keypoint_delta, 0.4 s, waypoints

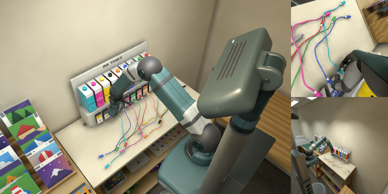R -153 1112 907, 25 77 58, -64 59 -49, 14, tips 17 26 107, 17 67 108, 6 43 74. Base. Camera 1197, 0 74 68, 100 -1 0

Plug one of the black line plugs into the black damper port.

R598464573530507469523496496t500499499i500500500m500500500
